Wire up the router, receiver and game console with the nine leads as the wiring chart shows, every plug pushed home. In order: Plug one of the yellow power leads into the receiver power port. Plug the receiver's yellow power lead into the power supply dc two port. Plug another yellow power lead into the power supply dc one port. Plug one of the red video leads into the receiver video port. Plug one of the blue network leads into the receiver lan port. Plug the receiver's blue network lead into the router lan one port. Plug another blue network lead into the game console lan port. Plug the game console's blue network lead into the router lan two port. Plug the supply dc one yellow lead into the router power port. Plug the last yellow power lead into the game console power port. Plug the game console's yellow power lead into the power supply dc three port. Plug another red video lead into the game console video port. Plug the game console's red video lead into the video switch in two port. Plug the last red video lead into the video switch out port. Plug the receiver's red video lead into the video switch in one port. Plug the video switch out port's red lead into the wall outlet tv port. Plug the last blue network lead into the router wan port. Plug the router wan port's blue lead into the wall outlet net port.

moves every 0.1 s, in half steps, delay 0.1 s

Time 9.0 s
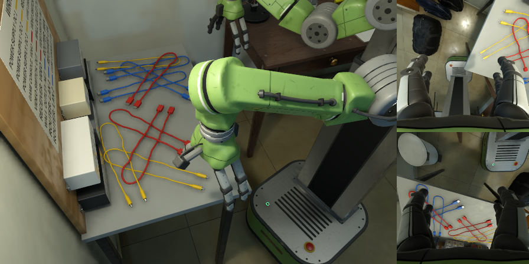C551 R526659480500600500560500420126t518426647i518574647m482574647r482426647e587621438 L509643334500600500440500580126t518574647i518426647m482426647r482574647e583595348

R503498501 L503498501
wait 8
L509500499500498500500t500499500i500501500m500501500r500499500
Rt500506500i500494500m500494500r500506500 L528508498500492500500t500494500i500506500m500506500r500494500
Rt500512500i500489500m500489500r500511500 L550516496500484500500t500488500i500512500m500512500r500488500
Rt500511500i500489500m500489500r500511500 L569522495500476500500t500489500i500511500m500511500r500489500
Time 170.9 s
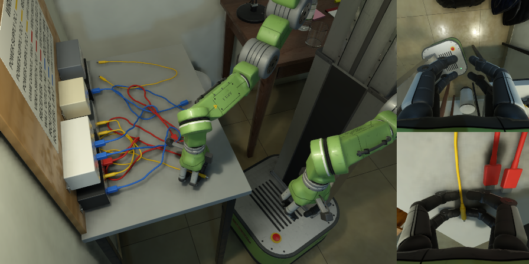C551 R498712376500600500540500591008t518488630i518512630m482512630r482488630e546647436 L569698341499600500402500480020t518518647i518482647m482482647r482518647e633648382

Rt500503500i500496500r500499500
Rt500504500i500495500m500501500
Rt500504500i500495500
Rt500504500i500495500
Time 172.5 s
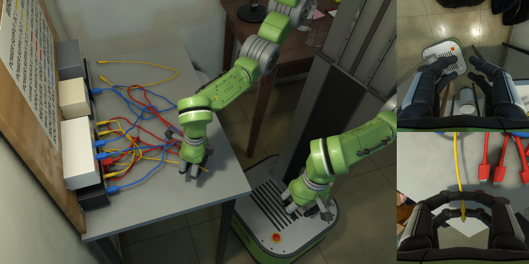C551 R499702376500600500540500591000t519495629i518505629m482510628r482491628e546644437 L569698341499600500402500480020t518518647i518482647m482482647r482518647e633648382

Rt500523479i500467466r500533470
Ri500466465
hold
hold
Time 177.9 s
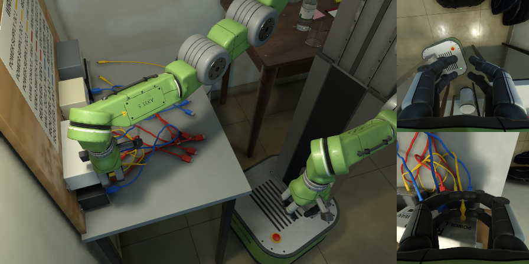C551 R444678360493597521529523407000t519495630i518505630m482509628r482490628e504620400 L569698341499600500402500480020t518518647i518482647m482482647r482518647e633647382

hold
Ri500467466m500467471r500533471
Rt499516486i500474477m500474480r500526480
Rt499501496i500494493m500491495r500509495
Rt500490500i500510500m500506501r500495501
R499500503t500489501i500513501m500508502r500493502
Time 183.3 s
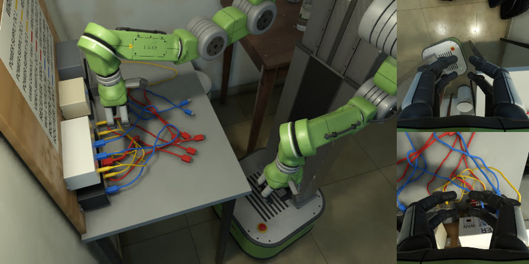C551 R445669399500600499514499401018t518483631i518517631m482517630r482483630e507630439 L555698353500600500402500480020t518518647i518482647m482482647r482518647e619647394

R464546608503524501500
R465552607503524501500
R465552607501524502500
R468550610500524500500
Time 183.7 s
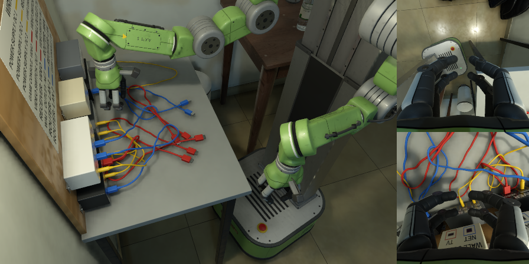C551 R437678423500600500496500400018t518483631i518517631m482517630r482483630e506637449 L555698353499600500402500480020t518518647i518482647m482482647r482518647e619647394

R469546612500526500500
R472542613501526502500
R471536615501526502500
R468532615501526502500
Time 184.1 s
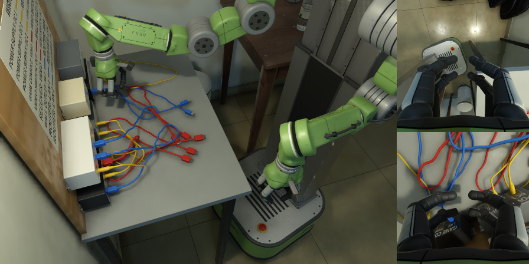C551 R429689447500600499477499403018t518483631i518517631m482517630r482483630e504643457 L555698353499600500402500480020t518518647i518482647m482482647r482518647e619647394

R462530612503524501500
R453532603503518501500
R449532586501514502500
R459526561
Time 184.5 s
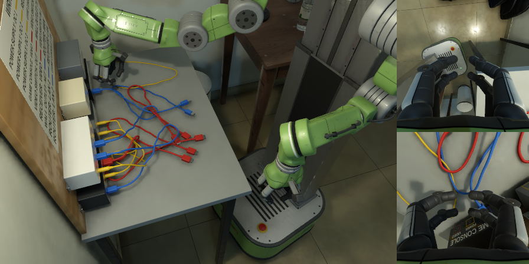C551 R421696472501600500461500408018t518483631i518517631m482517630r482483630e496643466 L555698353499600500402500480020t518518647i518482647m482482647r482518647e619647394

R473518535502502503500
R488508515
Re496476501
hold
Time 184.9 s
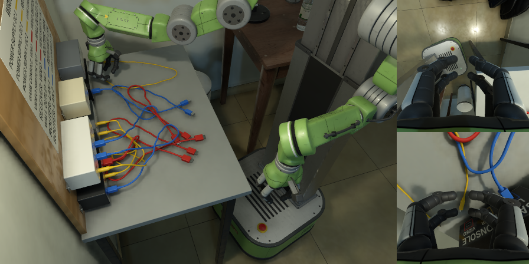C551 R414701481500600500457500410018t518483631i518517631m482517630r482483630e490640470 L555698353500600500402500480020t518518647i518482647m482482647r482518647e619647394

hold
R501506497495502503500
R499516498489504505500
R500526500486504507500
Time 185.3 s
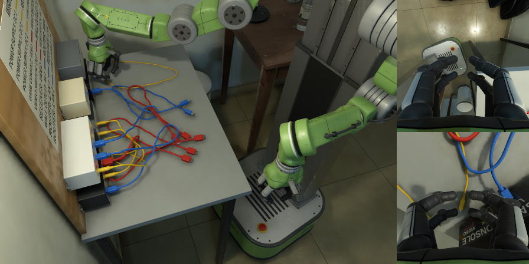C551 R414703481499600498456497410018t518483631i518517631m482517630r482483630e491641471 L555698353500600500402500480020t518518647i518482647m482482647r482518647e619647394

R500532500484502508500
R502534499487502506500
R503526501
R503518498
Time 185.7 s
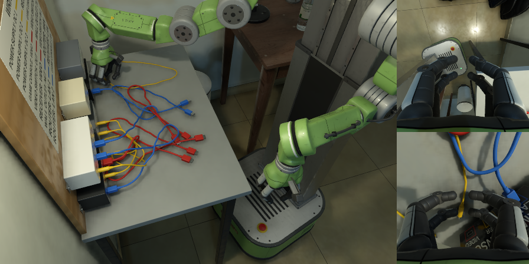C551 R413709481494599488455487412018t518483631i518517631m482517630r482483630e492643473 L555698353500600500402500480020t518518647i518482647m482482647r482518647e619647394

R502510499499500503500
R502504499
R504504499r500499501
Rt500499501
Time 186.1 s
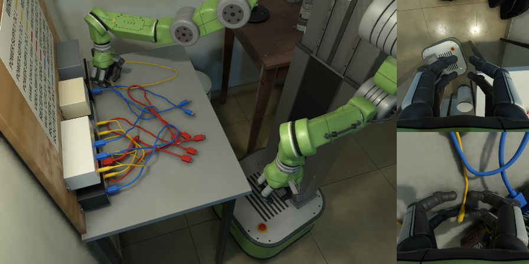C551 R413711481493599488455486412018t518483630i518517631m482517630r482483630e493644473 L555698353499600500402500480020t518518647i518482647m482482647r482518647e619647394

hold
Rt500501501i500497500m500497500r500502501
Rt500504501i500495500m500495500r500504501
Ri500495500
Rt500503501i500495500m500495500r500504501
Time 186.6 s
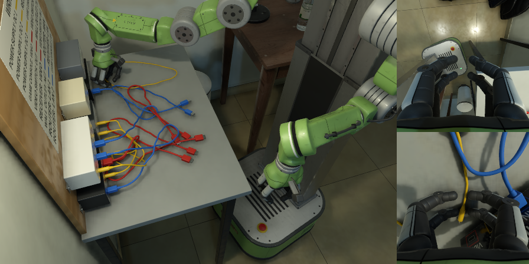C551 R413711481493599488455486412012t518486630i518514631m482514631r482486630e493644473 L555698353500600500402500480020t518518647i518482647m482482647r482518647e619647394

Rt500503501i500495500m500495500r500504501
Ri500495500m500495500r500505501
Rt500503500i500495500m500501500r500499500
Rt500504500i500495500m500501499
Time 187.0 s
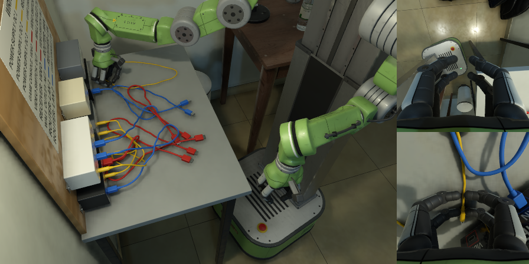C551 R413711481493599488455486412004t518490631i518509631m482511631r482489631e493644473 L555698353500600500402500480020t518518647i518482647m482482647r482518647e619647394

Rt500504500i500494500
Rt500504500i500494499
Rt500499500i500498499
Rt500510493i500483488m500484491r500516491
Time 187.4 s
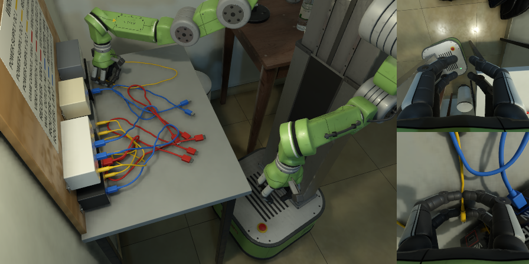C551 R413711481493599488455486412000t518492631i518506632m482512631r482487630e493644473 L555698353500600500402500480020t518518647i518482647m482482647r482518647e619647394

Rt500519484i500471473m500472478r500528478
Rt500525477i500465461m500466467r500534467
Ri500465462m500467468r500534468
R504494499502500499500r500534469
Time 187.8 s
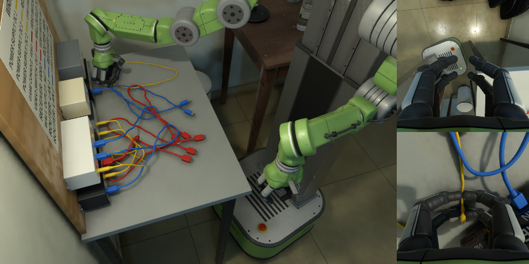C551 R413711481493599488455486412000t518493630i518506631m482509629r482490629e493644473 L555698353500600500402500480020t518518647i518482647m482482647r482518647e619647394

R506482498503500498500t500525478
R507460500509500496500i500464462m500466469
R513446501514500493500
R513448501516500492500t500525477i500464461m500466468
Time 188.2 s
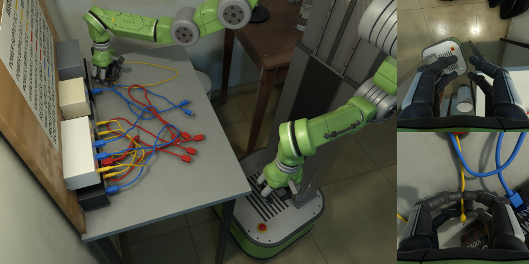C551 R414708481495599491455490411000t518493630i518506631m482509629r482490629e493643472 L555698353500600500402500480020t518518647i518482647m482482647r482518647e619647394

R510462501513500494500r500535468
R504478499507500496500
R503492501
hold
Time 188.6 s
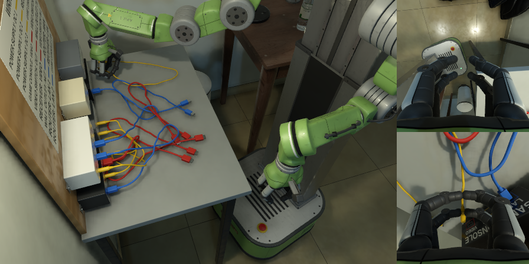C551 R416700481500600500455500411000t518494631i518506631m482509629r482490629e492641470 L555698353500600500402500480020t518518647i518482647m482482647r482518647e619647394

hold
hold
hold
hold
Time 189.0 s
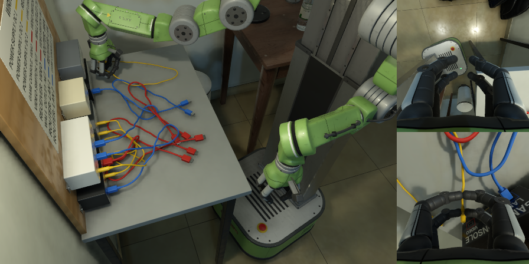C551 R416700481500600500455500411000t518494631i518506631m482509629r482490629e492641470 L555698353500600500402500480020t518518647i518482647m482482647r482518647e619647394

hold
R506482498500486500500
R509468496500468500500
R514464496500444500500
R518474495502426499500
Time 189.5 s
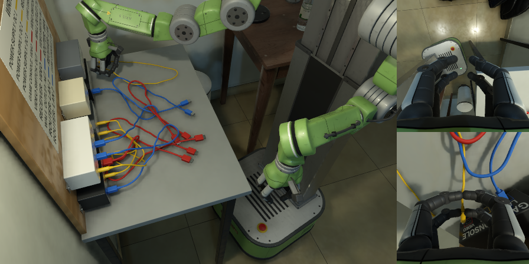C551 R416696481500600500465500406000t518494631i518506631m482509629r482490629e493640470 L555698353500600500402500480020t518518647i518482647m482482647r482518647e619647394

R517508493502422499500
R511542491500430500500
R495552489500452500500
R481544489500476500500
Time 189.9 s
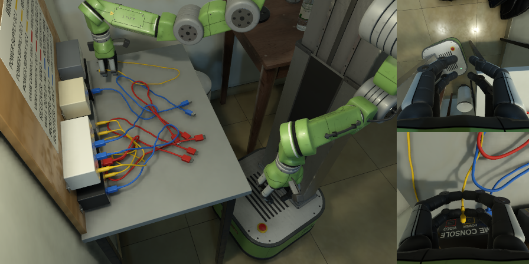C551 R419700479500600500523500403000t518494630i518506631m482509629r482490629e495641469 L555698353500600500402500480020t518518647i518482647m482482647r482518647e619647394

R479528490500490500500
R486514493
R493502497
R500498500
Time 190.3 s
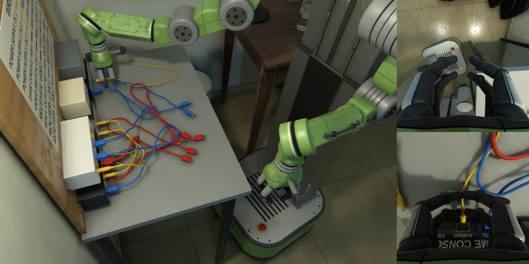C551 R415705478501600500530500405000t518494630i518506631m482509629r482490629e491640469 L555698353500600500402500480020t518518647i518482647m482482647r482518647e619647394

hold
hold
hold
R499498498
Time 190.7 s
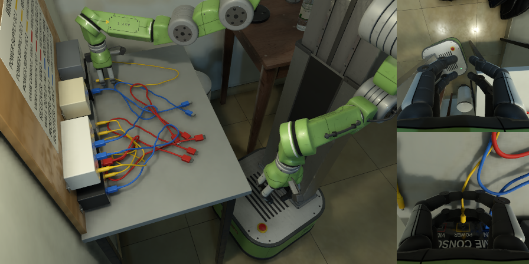C551 R415705478500600500530500405000t518494630i518506631m482509629r482490629e491640469 L555698353500600500402500480020t518518647i518482647m482482647r482518647e619647394

R497498499
R493496497499502503500i500463461
R491496497
R489498495500502500500
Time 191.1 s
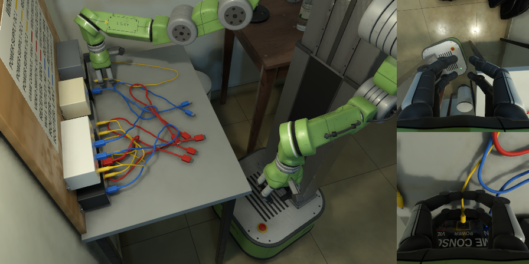C551 R413705477500600500529500404000t518494631i518506632m482509629r482490629e490640469 L555698353500600500402500480020t518518647i518482647m482482647r482518647e619647394

R489498495
R491496497
hold
R496496498
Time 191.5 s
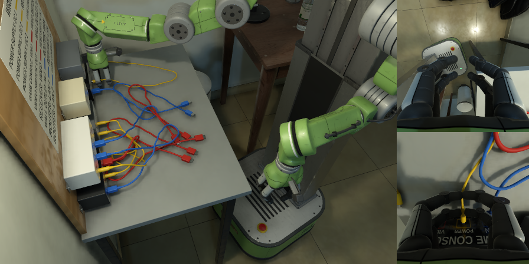C551 R411705477500600500528500404000t518494631i518506632m482510629r482490630e488638469 L555698353500600500402500480020t518518647i518482647m482482647r482518647e619647394

hold
hold
hold
R494496499
R491496497
